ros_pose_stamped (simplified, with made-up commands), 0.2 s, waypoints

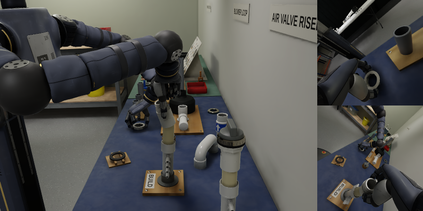R 517 -100 252, 1 1 -100, -18 98 1, 25, tips 15 16 124, 15 68 125, 7 45 61, -10 43 56, -22 42 51. L 331 301 15, 1 0 -100, 98 17 1, 47, tips 15 -14 124, 24 -77 125, 6 -75 125, -10 -40 60, -21 -39 54. Base. Camera 639 -834 540, -17 92 -35, 99 16 -5
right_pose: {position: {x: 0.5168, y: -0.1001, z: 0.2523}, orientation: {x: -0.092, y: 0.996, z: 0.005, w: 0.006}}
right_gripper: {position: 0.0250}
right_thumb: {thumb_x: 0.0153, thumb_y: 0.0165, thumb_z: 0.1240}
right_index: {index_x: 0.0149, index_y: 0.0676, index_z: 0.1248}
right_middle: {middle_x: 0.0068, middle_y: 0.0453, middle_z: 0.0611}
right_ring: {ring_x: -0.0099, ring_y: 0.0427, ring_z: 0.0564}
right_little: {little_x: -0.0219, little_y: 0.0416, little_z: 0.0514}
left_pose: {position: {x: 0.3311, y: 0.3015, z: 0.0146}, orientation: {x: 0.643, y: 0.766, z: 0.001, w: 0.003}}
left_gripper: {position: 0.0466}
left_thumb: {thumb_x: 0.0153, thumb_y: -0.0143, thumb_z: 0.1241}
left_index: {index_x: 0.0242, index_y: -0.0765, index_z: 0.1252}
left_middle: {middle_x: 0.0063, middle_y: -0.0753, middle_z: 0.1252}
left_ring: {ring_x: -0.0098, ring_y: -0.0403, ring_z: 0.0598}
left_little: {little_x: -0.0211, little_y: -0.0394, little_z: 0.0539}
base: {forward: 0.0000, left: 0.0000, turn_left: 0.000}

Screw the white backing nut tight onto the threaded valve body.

right_pose: {position: {x: 0.5186, y: -0.1014, z: 0.2272}, orientation: {x: -0.091, y: 0.996, z: 0.003, w: 0.001}}
right_gripper: {position: 0.0100}
right_thumb: {thumb_x: 0.0154, thumb_y: 0.0279, thumb_z: 0.1231}
right_index: {index_x: 0.0161, index_y: 0.0605, index_z: 0.1235}
right_middle: {middle_x: 0.0068, middle_y: 0.0441, middle_z: 0.0664}
right_ring: {ring_x: -0.0099, ring_y: 0.0419, ring_z: 0.0591}
right_little: {little_x: -0.0209, little_y: 0.0406, little_z: 0.0538}
left_pose: {position: {x: 0.3337, y: 0.3013, z: 0.0138}, orientation: {x: 0.643, y: 0.766, z: 0.001, w: 0.002}}
left_gripper: {position: 0.0320}
left_thumb: {thumb_x: 0.0160, thumb_y: -0.0282, thumb_z: 0.1222}
left_index: {index_x: 0.0235, index_y: -0.0690, index_z: 0.1244}
left_middle: {middle_x: 0.0061, middle_y: -0.0691, middle_z: 0.1230}
left_ring: {ring_x: -0.0098, ring_y: -0.0414, ring_z: 0.0576}
left_little: {little_x: -0.0211, little_y: -0.0403, little_z: 0.0527}
